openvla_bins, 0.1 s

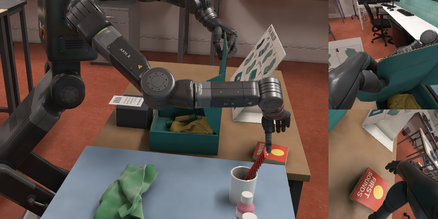R 335 95 1325, 14 92 37, 35 -39 85, 96, tips 15 -21 118, 21 114 119, 4 115 120, -12 116 116, -28 110 98. L 198 -178 1416, -11 97 -20, -99 -9 13, 0, tips 15 -38 124, 21 -51 126, 4 -51 123, -12 -50 120, -27 -50 109. Base. Camera 1468, 3 -90 -43

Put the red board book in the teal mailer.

128 130 129 128 128 128 255 128 130 129 128 127 129 128 126 129 128 126 129 128 126 130 128 128 128 128 128 128 0 128 128 128 128 128 128 128 128 128 128 128 128 128 128 128 128 128 128
